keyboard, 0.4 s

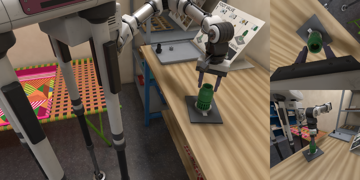R 278 490 634, 0 100 -1, -88 0 48, 52. Base. Camera 621, -2 62 79, 100 4 0

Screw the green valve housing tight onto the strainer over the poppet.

> x45
